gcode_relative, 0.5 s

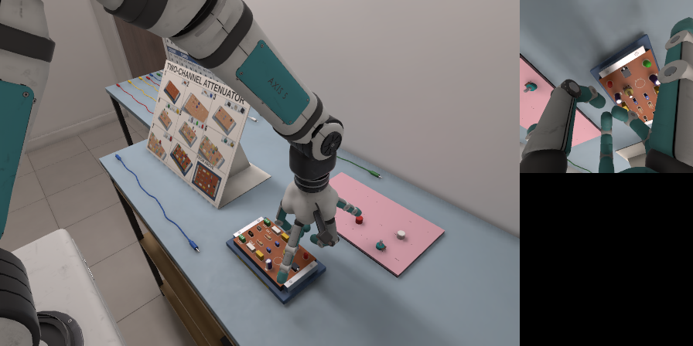R 533 -1 878, 1 4 -100, -5 100 4, 15, tips 0 -16 132, 113 -37 129, 9 13 133, -9 13 132, -113 -37 129. Base. Camera 195 -317 1403, 47 64 -61, 77 -63 -7

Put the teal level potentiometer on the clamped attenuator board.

G91 G1 X96.6 Y-63.1 Z-3.4 A-2.3 B0.9 C-3.1 S13.1
M100 (thumb) 0.0 1.0 0.5
M100 (index) 0.3 0.0 -0.4
M100 (middle) 0.0 0.0 0.1
M100 (ring) -0.9 -0.1 0.0
M100 (little) -0.2 -0.1 -1.8
